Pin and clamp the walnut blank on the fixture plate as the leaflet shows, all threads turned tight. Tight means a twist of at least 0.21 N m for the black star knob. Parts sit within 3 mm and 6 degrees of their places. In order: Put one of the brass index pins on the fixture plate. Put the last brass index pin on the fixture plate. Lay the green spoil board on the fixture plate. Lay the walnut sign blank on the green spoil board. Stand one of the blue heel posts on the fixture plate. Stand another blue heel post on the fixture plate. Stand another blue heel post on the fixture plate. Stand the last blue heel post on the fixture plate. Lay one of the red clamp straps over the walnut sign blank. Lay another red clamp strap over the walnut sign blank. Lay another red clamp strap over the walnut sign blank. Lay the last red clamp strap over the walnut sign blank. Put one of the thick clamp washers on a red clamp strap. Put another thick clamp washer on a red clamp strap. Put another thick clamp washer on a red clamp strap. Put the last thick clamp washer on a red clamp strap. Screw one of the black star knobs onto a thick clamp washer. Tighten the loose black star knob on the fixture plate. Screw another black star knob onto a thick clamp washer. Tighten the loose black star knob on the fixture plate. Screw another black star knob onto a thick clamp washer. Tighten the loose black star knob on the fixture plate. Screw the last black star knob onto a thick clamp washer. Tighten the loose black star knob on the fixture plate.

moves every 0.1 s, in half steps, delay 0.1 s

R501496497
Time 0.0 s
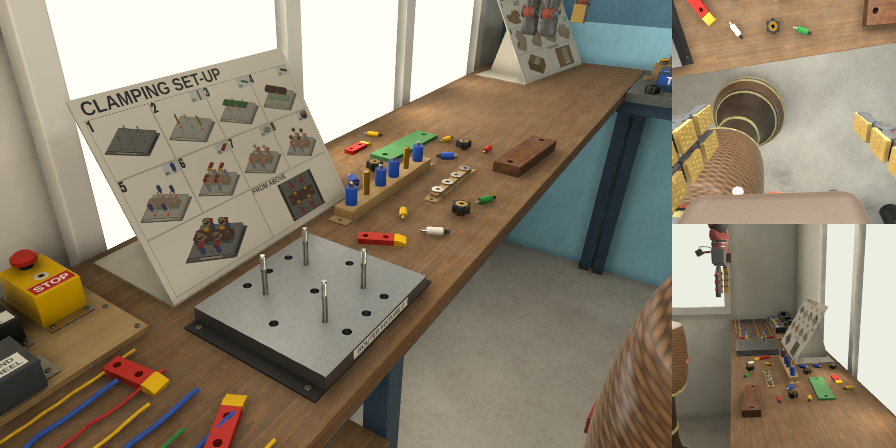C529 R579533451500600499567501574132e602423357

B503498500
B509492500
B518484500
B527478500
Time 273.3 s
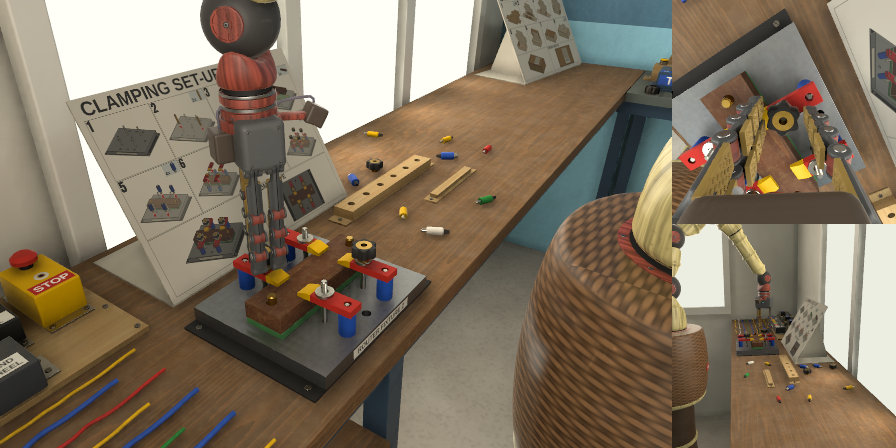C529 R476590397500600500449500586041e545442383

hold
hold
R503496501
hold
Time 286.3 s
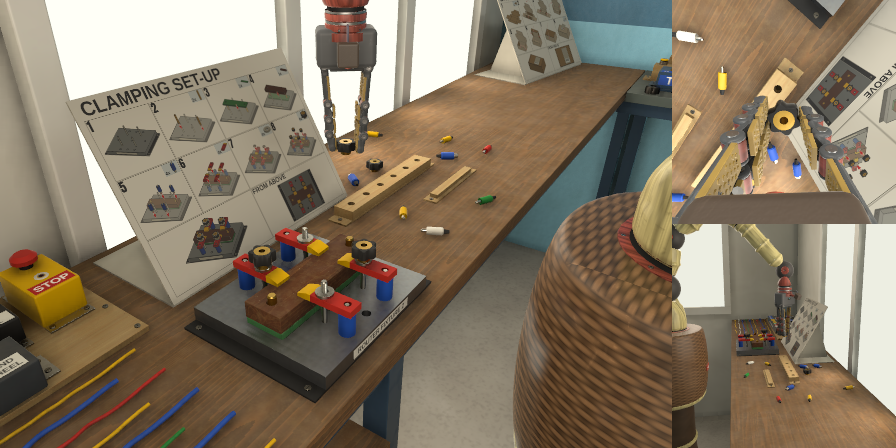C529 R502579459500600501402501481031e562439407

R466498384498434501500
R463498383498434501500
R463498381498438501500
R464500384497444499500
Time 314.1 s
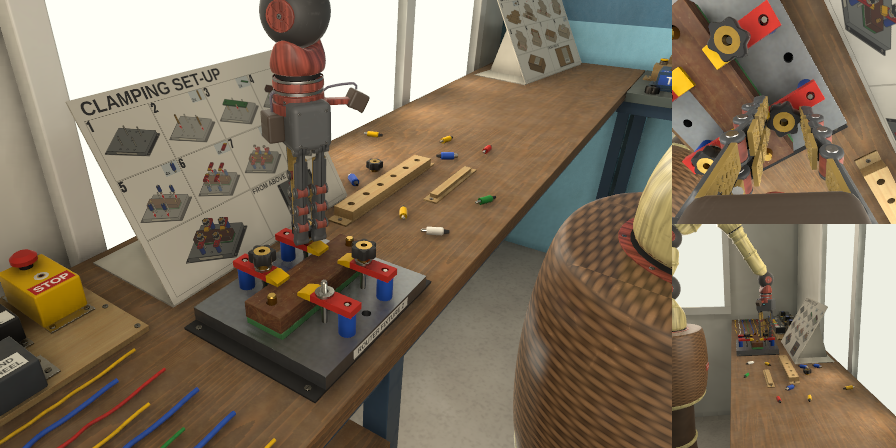C529 R489591415501600499459501591031e552441391

R503498501500524500500
R503498501500548500500
R503498501500568500500
R503498501500578500500
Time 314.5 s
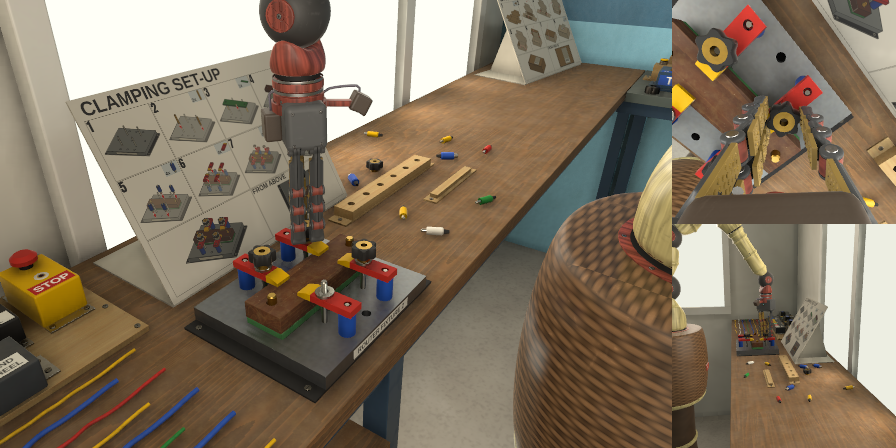C529 R489591415501600499480501598031e552441391

R503498501500582500500
R503498501500582500500
R503498501500582500500
R503498501500582500500
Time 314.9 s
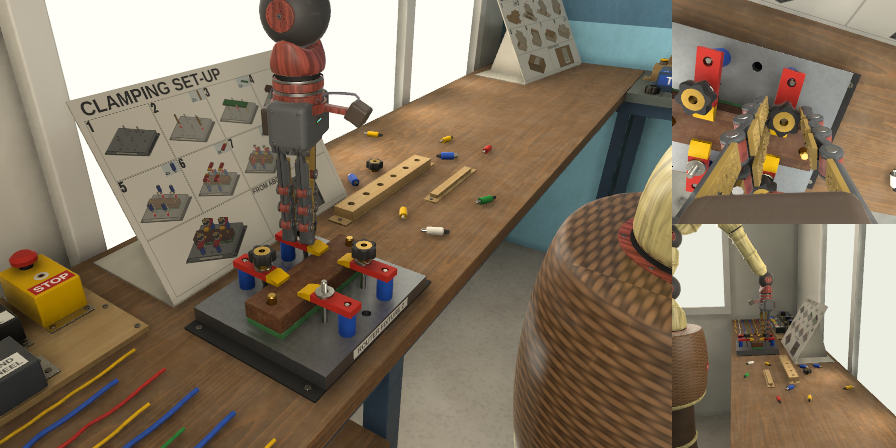C529 R489591415501600499545500589031e552441391

R503498501500580500500
R503498501500580500500
R502498499500582500500
R502498499500582500500
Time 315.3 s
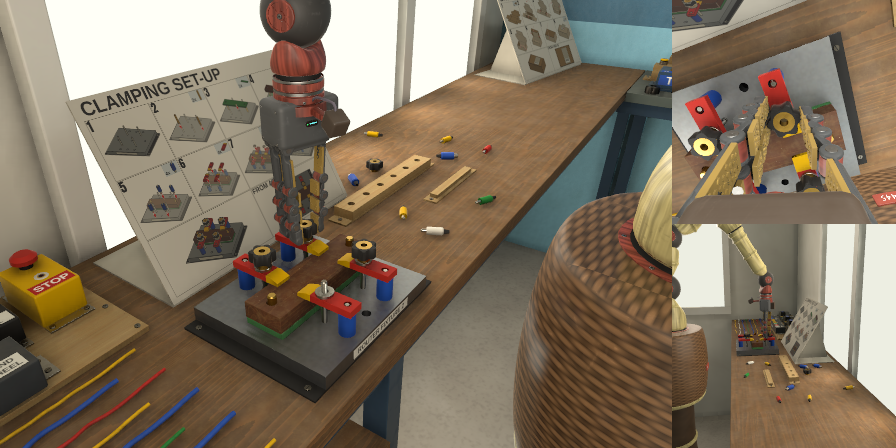C529 R489591415501600499584500555031e552441391

R502498499500580500500
R502498499500580500500
R502498499500582500500
R502498499500582500500
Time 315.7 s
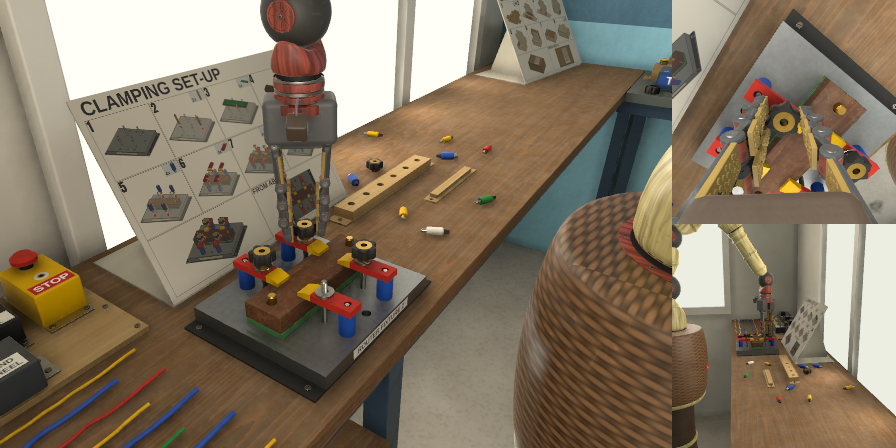C529 R489591415500600499600499499031e552441391

R500498500500582500500
R500498500500578500500
R500498500500560500500
R503496501500482500500
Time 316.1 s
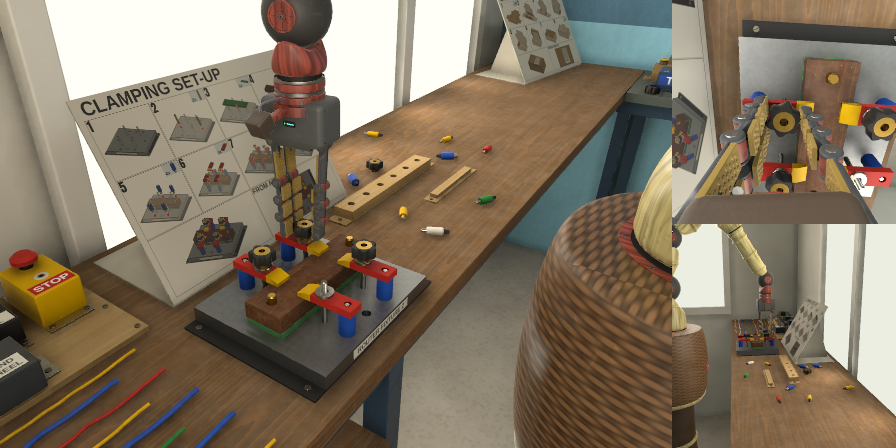C529 R489591415500600500582500442031e552441391

hold
hold
hold
hold
R502496499500508500500
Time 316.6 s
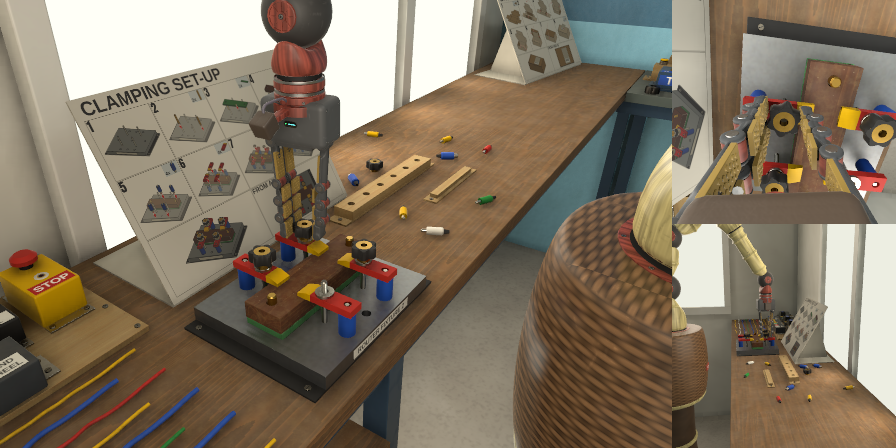C529 R489591415500600500590500456031e552441391

R500496500500516500500
R500496500500514500500
R500496500500508500500
hold
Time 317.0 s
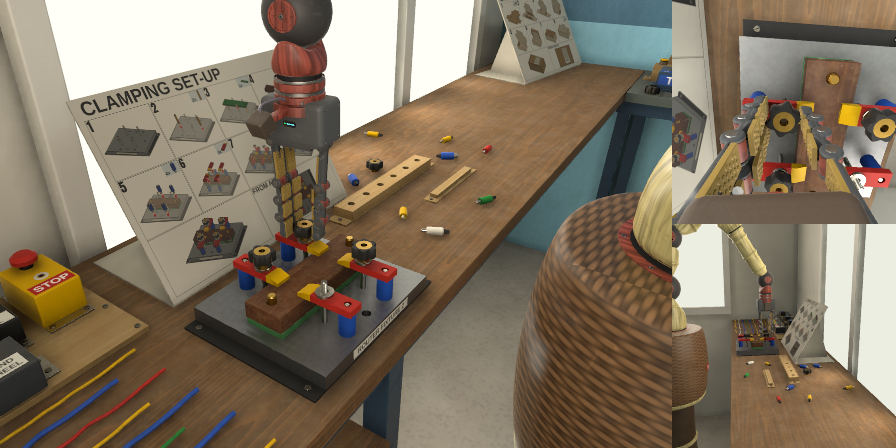C529 R489591415500600500587500450031e552441391

hold
R500496500500502500512
hold
hold
hold
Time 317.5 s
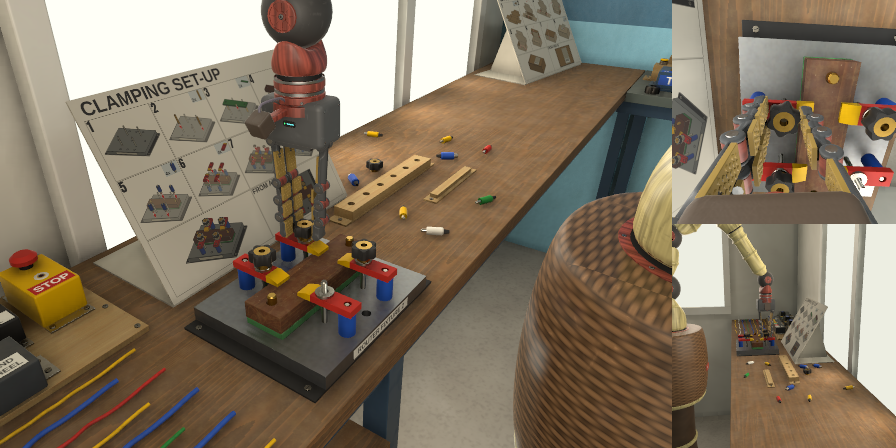C529 R489591415500600500586500450032e552441391

hold
hold
hold
hold
R502492499
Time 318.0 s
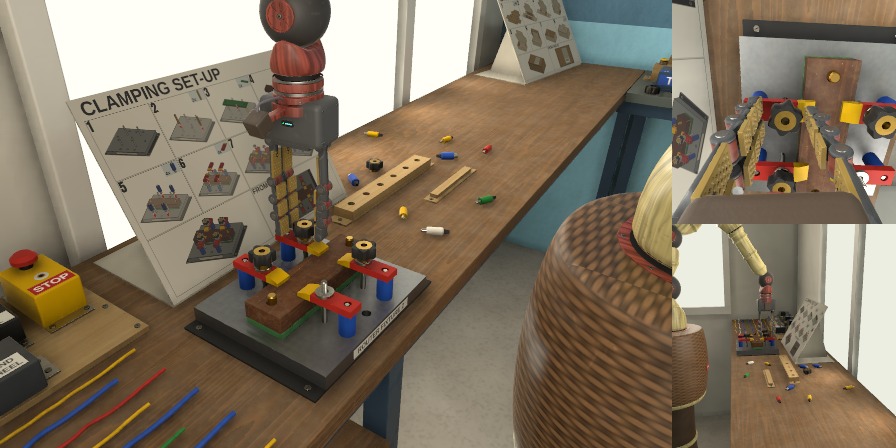C529 R489591415500600500586499449043e552441391

R503486501
R504470505
R509456514500494500507
R517456543500482500500
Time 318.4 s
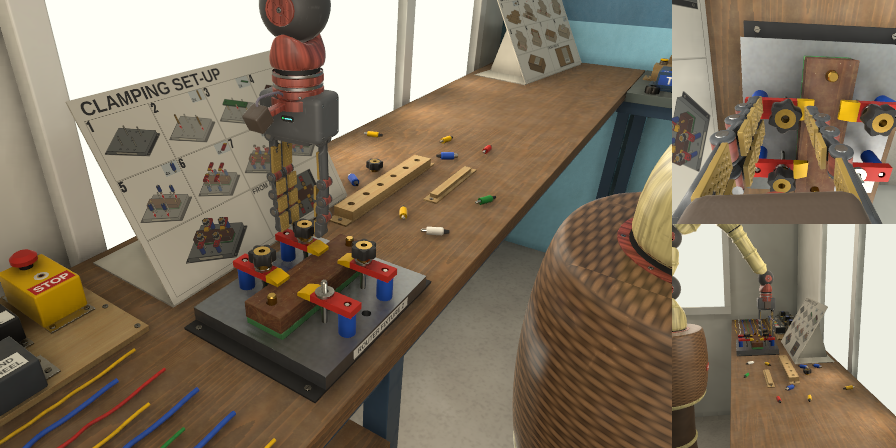C529 R489589415501600500586499449043e553439390

R527468573500468500500
R535484599500454500500
R538494610502442499500
R540498611502436499500
